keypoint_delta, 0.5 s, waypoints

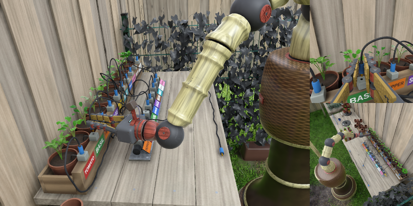R -235 416 707, -89 6 45, 45 -2 89, 12. Base. Camera 579, -3 45 89, 100 7 0

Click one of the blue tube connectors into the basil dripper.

R501518500506501511496501490 B500500500
